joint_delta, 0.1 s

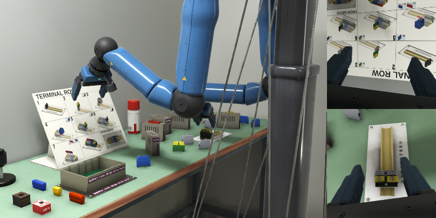R joints -15 -14 104 -45 -94 -85, 361 -304 73, 11 -70 -71, -99 -15 0, 62. L joints 9 -1 125 19 -86 -24, 532 216 248, 63 -23 -74, 34 94 0, 94. Torso joints 677. Base. Camera -564 1248 490, 59 -79 -20, -80 -60 0

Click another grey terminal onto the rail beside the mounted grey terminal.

R443484525499513474500 L500500500499500500500 B500500500
